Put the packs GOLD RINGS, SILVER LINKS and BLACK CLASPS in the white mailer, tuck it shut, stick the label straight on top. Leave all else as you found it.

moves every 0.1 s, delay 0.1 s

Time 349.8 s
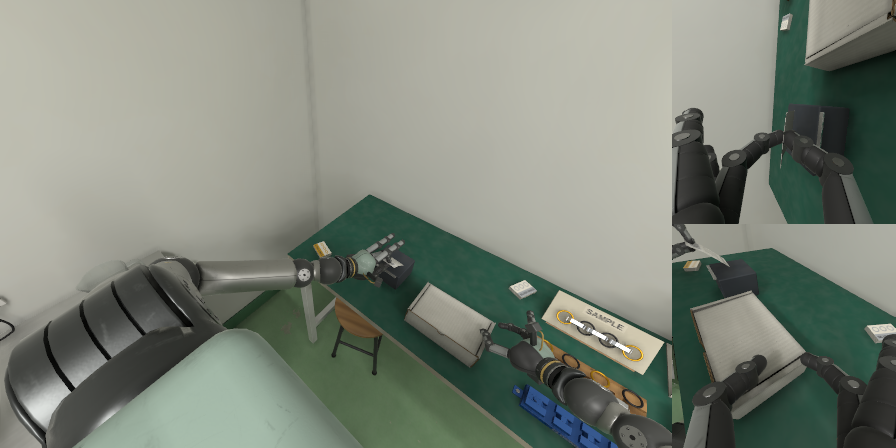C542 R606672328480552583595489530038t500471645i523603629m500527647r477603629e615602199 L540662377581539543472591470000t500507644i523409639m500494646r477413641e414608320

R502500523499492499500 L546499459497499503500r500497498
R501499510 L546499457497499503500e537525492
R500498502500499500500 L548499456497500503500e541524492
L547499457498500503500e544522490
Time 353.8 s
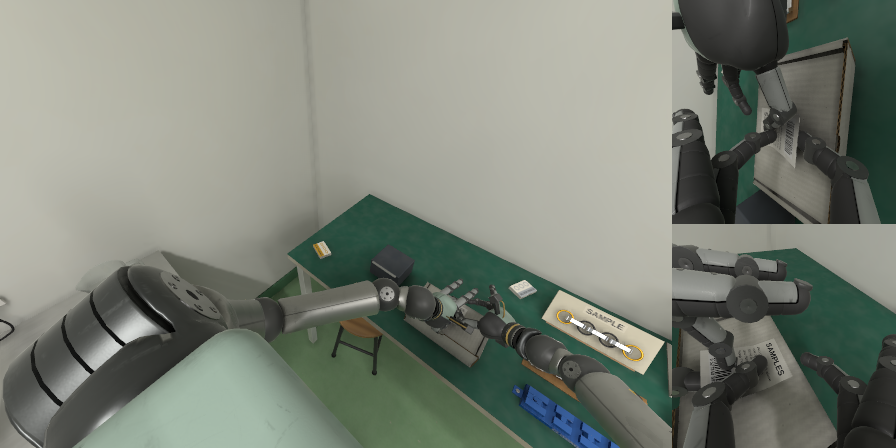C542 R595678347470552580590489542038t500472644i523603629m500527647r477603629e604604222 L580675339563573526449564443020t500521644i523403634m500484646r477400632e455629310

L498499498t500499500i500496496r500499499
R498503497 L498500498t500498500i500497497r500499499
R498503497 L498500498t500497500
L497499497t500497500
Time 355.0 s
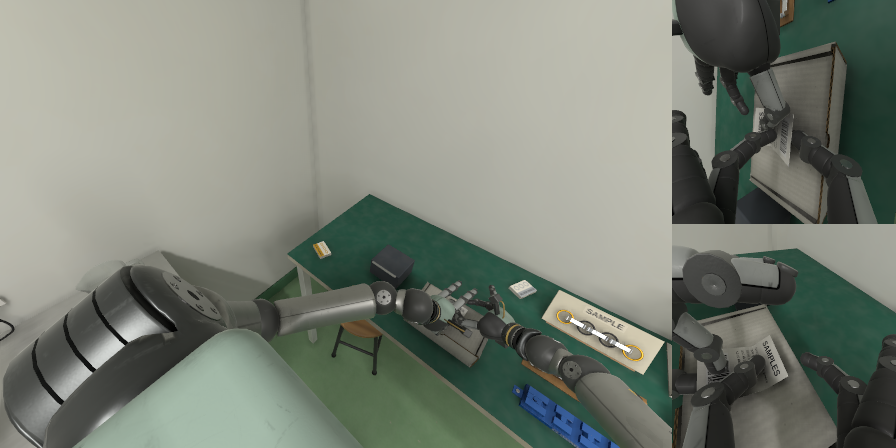C542 R595678346469552580590489542040t500469645i523603629m500527647r477603629e605604222 L578675336563573526449565443015t500517645i523398629m500484647r477399631e453630309

Rt500499500 Lt500501500
Rt500500501
L499499499
Rt500501500 L495498497
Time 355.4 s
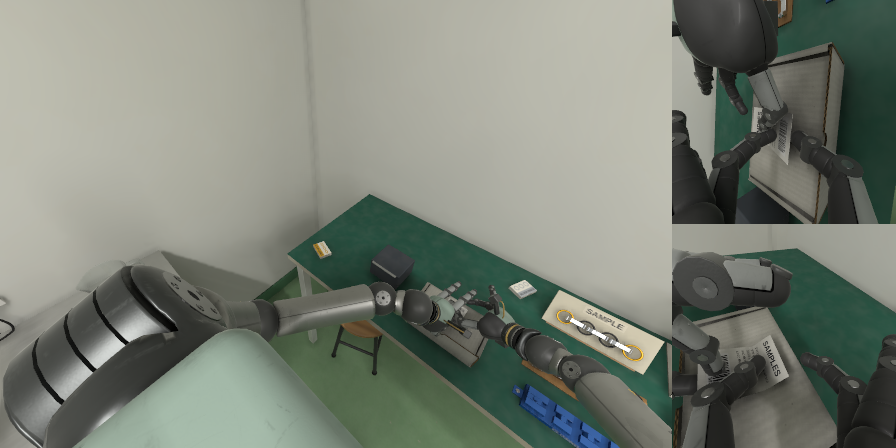C542 R595678347469552580590489542040t500470645i523603629m500527647r477603629e605604222 L577675336563573526449564443015t500517645i523398629m500484647r477399631e453630309

L490497498
L486497509502500498500
Rt500501500 L483498522503500497500e482492510
L484500526503500497500
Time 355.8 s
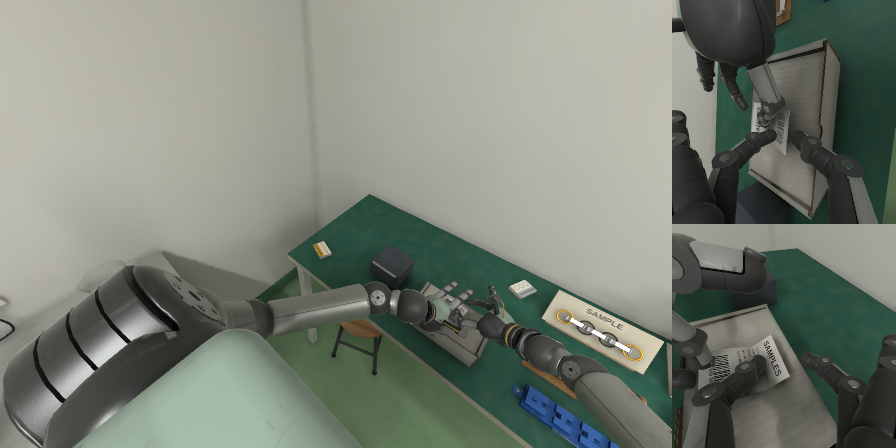C542 R594678347469552579590489542039t500470645i523603629m500527647r477603629e605604222 L574674338564572527449566444016t500517645i523398629m500484647r477399631e448629310

L488502524503500498500
Rt500501500 L493506516
L498507511500500499500
Rt500501500 L500504505
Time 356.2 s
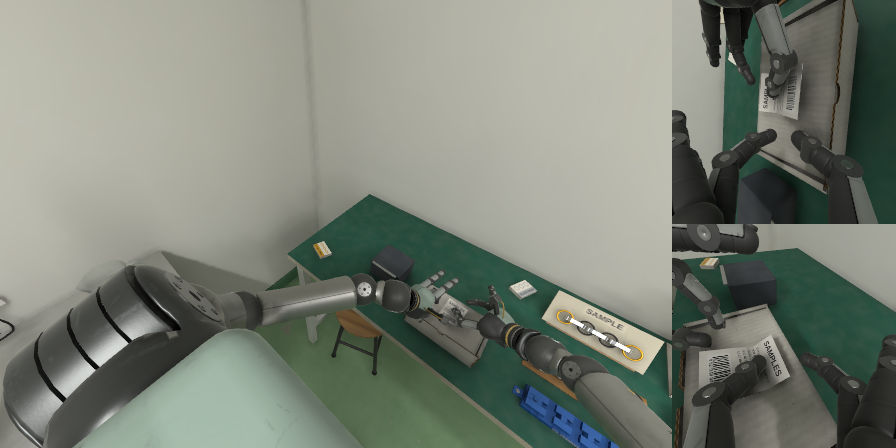C542 R595678346469552579590489542039t500471645i523603629m500527647r477603629e605604222 L569675348566569530451569447016t500517645i523398629m500484647r477399631e443626313

L500501501
Rt500502500
hold
R500502497
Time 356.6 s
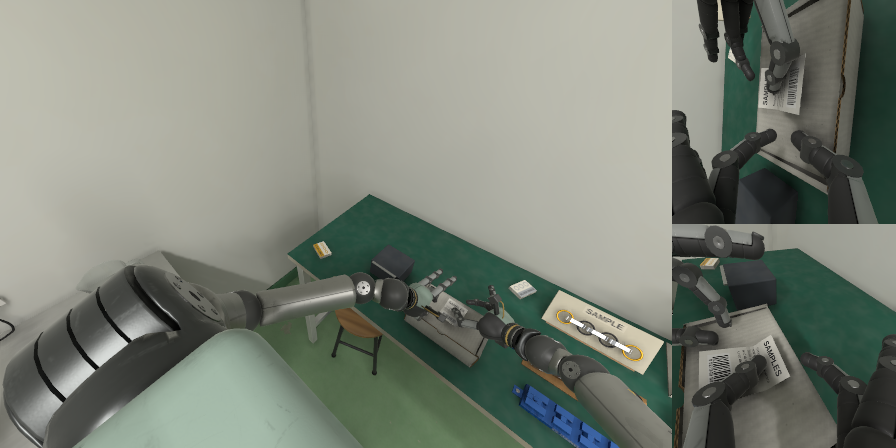C542 R595678347469552579590489542039t500471645i523603629m500527647r477603629e605604222 L569676349567569529452569447015t500517645i523398629m500484647r477399631e443626313

R497503493 Lt500501500
R493503489
R490502485e506501488
R488502483
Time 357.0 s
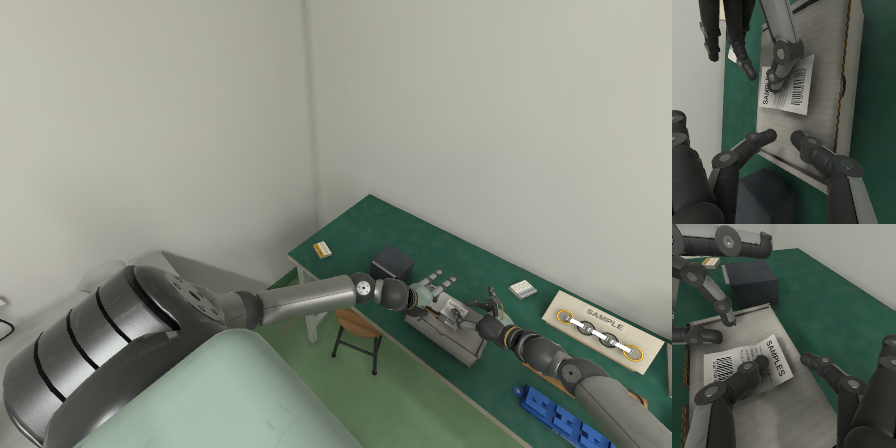C542 R593678345470552580590489542035t500474644i523603629m500527647r477603629e605605219 L569676349566569529452569446015t500517645i523398629m500484647r477399631e443626313

R487502483t500496501
R487502484 Lt500502501
R489502486t500495501
R490502488t500495501
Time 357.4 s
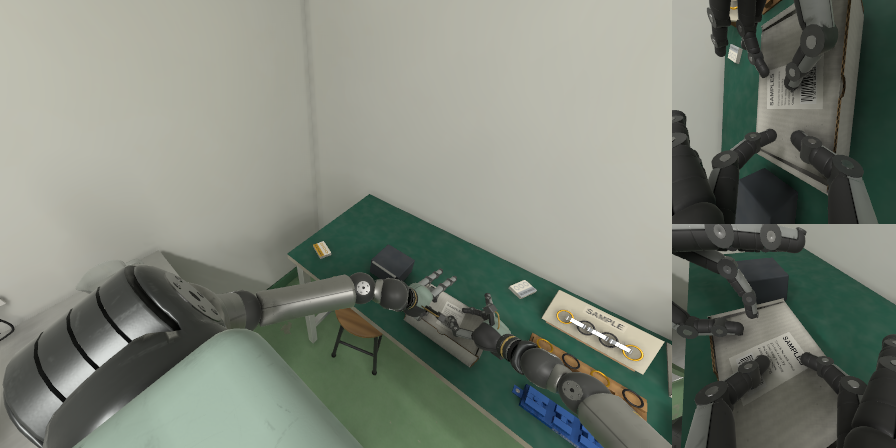C542 R588678339470552580590489542035t500474645i523603629m500527647r477603629e608605213 L568676349566569529452569447015t500517645i523398629m500484647r477399631e443626313

R494501492t500495501
R497501495t500495501 Lt500502501
Rt500495501
hold
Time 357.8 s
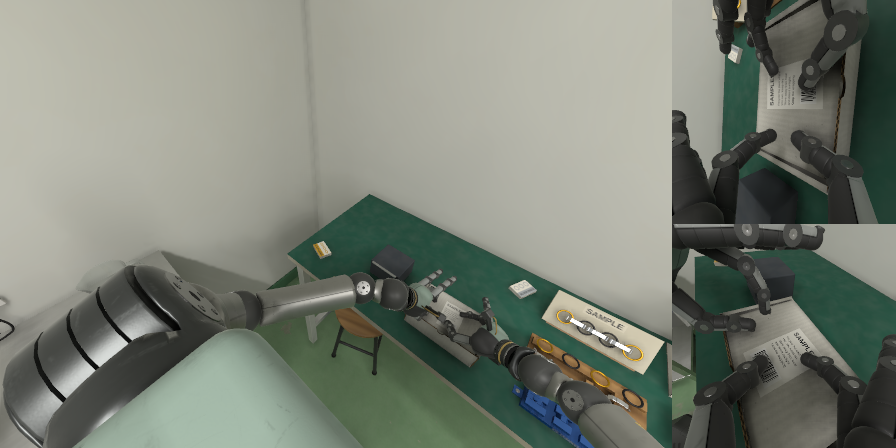C542 R585678336470552580590489542037t500472645i523603629m500527647r477603629e608606210 L569676349566569529452569447015t500517645i523398629m500484647r477399631e443626313

Lt500503501
R498502498500501499500t500496500 Lt500503500
R498502498500502499500
R498502498499502500500
R498502499499502500500t500496501
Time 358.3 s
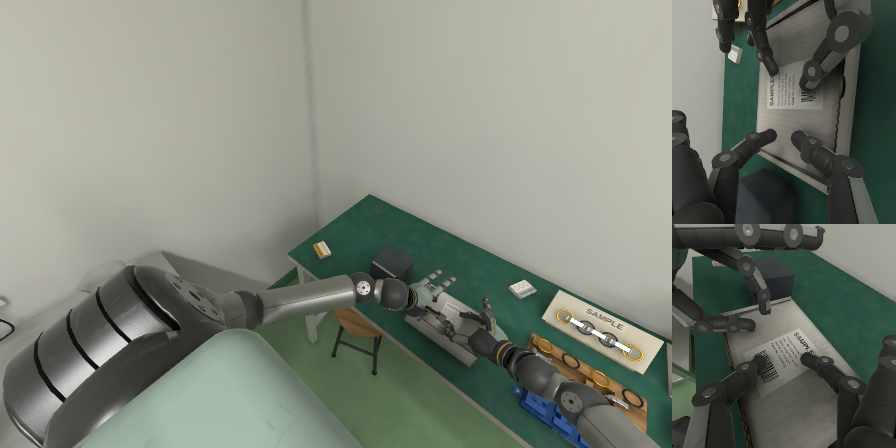C542 R585678336471552580591488540038t500471645i523603629m500527647r477603629e608607210 L569676349566569529452569447016t500517645i523398629m500484647r477399631e443626313

R497501499500502499500 Lt500503501
R497501499500503499500
R497502499500503500500
R496502500500503500500t500497501
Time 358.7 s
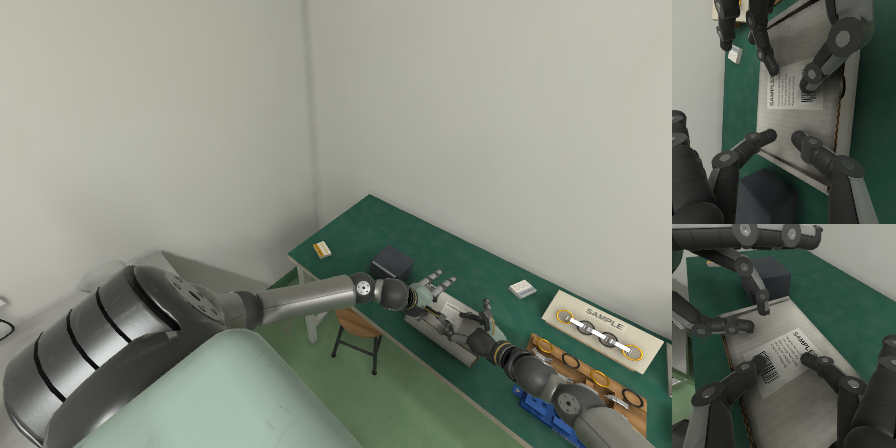C542 R585678336474553581592488537038t500471645i523603629m500527647r477603629e608607209 L569676349566569529452569447016t500518644i523398629m500484647r477399631e443626313

hold
R496501501500502499500
hold
hold
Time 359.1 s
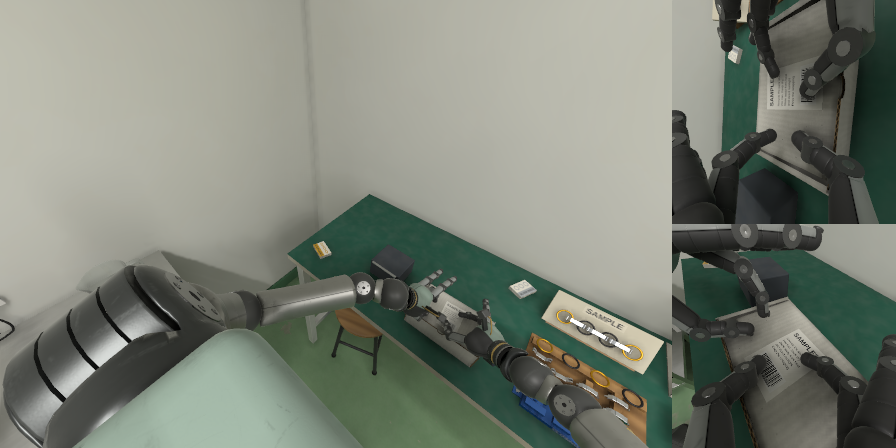C542 R584678337477553582593488534039t500471645i523603629m500527647r477603629e607608209 L569676349566569529452569447016t500518645i523398629m500484647r477399631e443626313

R499502499500501500500
Rt500498501
R499500498t500496501m500502500 L499498500t500504502m500498500
R501490497t500492501m500506500e506493499 L498489501t500509502m500495500
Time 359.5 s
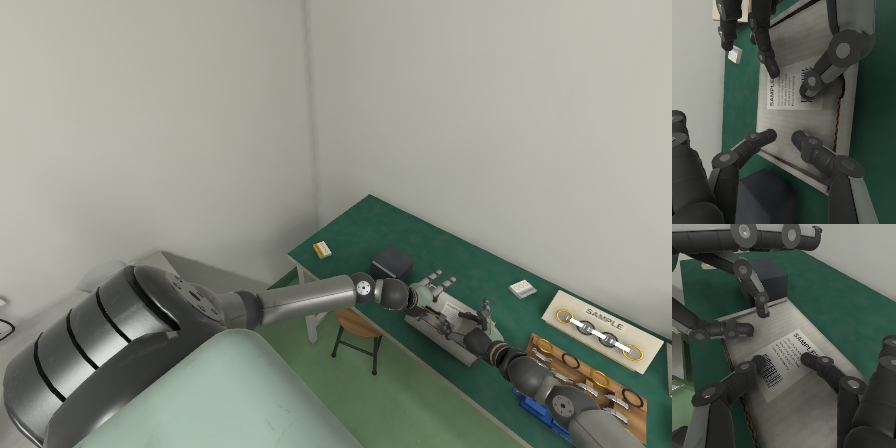C542 R584678337477552582594489533039t500470645i523603629m500527647r477603629e607609209 L569676349566569529452569447016t500518645i523398629m500484647r477399631e443626313

R504480494t500487500m500509500 L494478504t500513501m500491500
R517475483t500490500m500509500 L481472513t500511500m500489500
R528479469t500496499 L467473522t500509499m500489500
R534480463e519481466 L462475526t500509499m500489500
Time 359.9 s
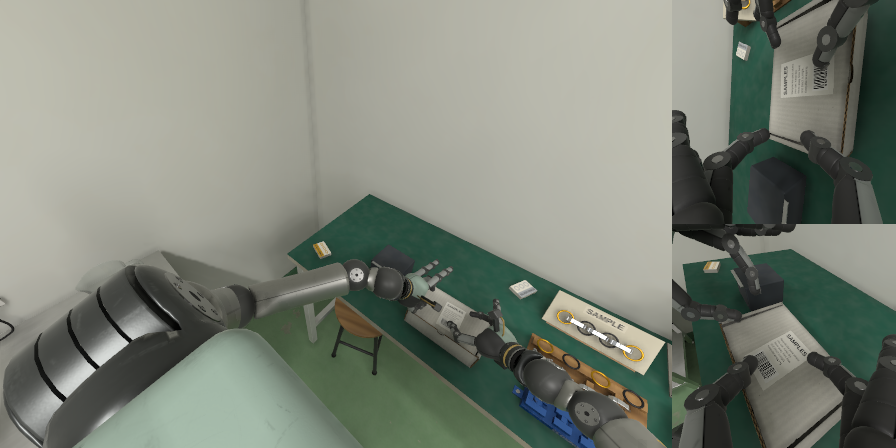C542 R589671331478553582594488533058t500460646i523603629m500536647r477603629e611605203 L563667353566569529452569447038t500529646i523398629m500474647r477399631e439624314

R536482462e518479466 L462477527t500509499m500489500
R535483464e514480468 L470483521
R533485466 L479487515
R526487473 L489493507
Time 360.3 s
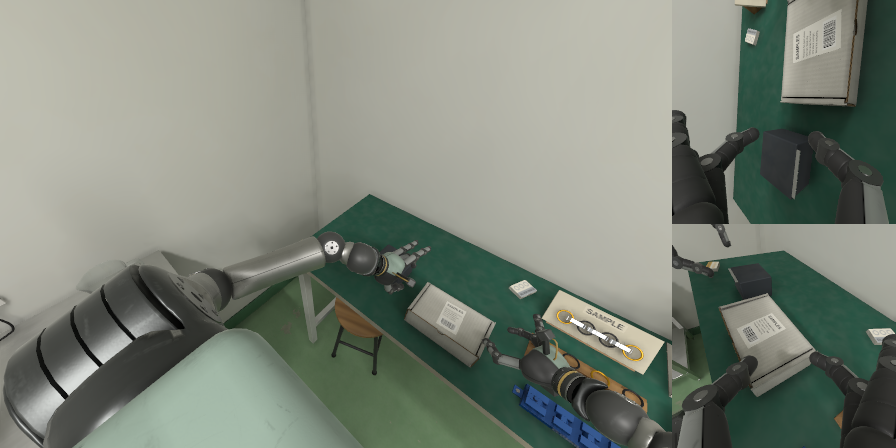C542 R605663315478553582594488533060t500460645i523603629m500537647r477603629e619596187 L549659364567569529452570447058t500538645i523398629m500463647r477399631e428617320

R519490480
R509495490
hold
hold
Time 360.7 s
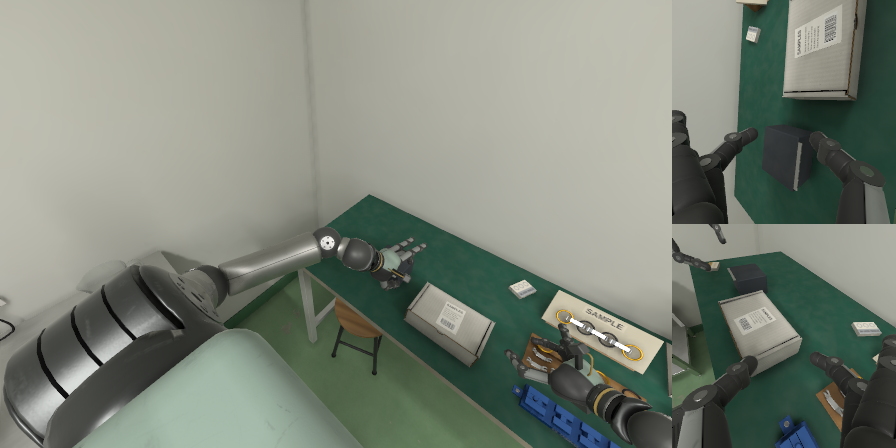C542 R611660309477553582594488533060t500460645i523603629m500537647r477603629e621592180 L547658365567569529452569447060t500539645i523398629m500462647r477399631e426615321

hold
R499499499
hold
hold
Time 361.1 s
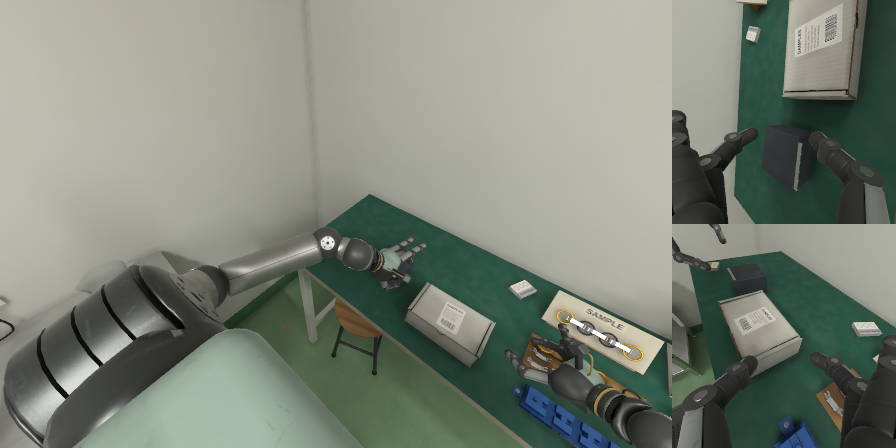C542 R611660308477553582594488533060t500460645i523603629m500537647r477603629e621592179 L547658365567569529452569447060t500539645i523398629m500462647r477399631e426615321

hold
hold
hold
hold
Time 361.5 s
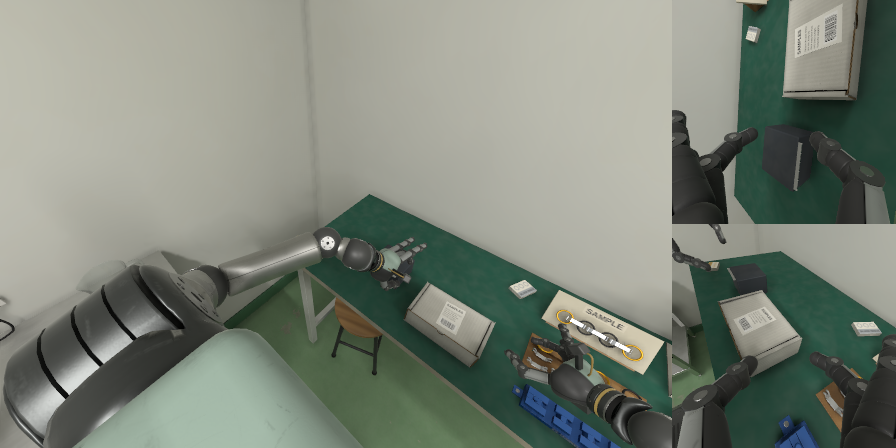C542 R611660308478553582594488533060t500460645i523603629m500537647r477603629e621592179 L547658365566569529452569447060t500539645i523398629m500462647r477399631e426615321

hold
hold
hold
hold
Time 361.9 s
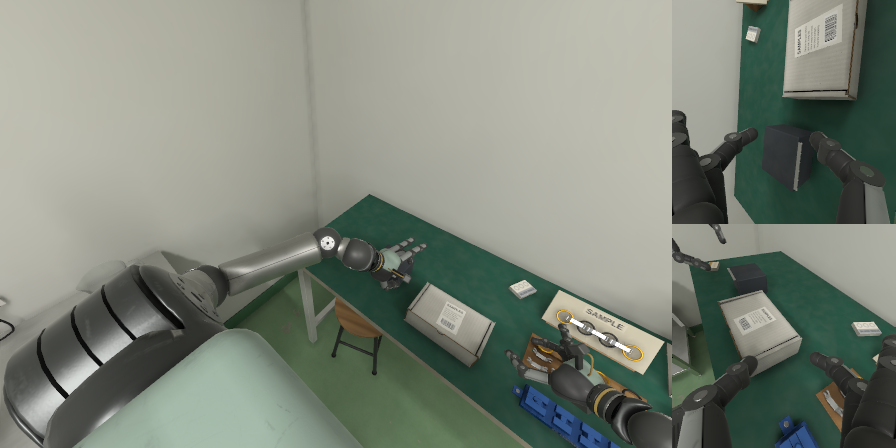C542 R611660308478553582594488533060t500460645i523603629m500537647r477603629e621592179 L547658365566569529452569447060t500539645i523398629m500462647r477399631e426615321

done
